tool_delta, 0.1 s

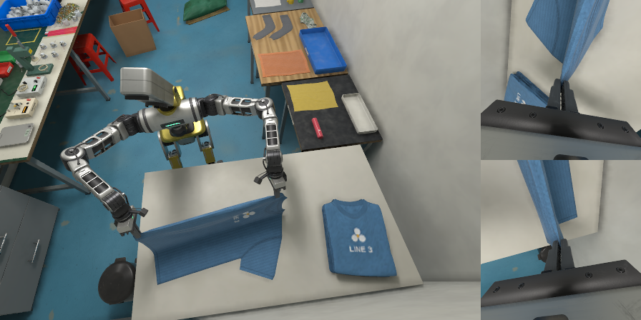R -481 972 179, 11 91 -40, 24 -42 -87, 4. L 122 973 349, 11 91 -40, -25 42 87, 4. Base. Camera 1981, -4 88 48, 100 4 0

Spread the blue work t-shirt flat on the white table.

R499478511500500500496 L500521511500500500502 B500500500
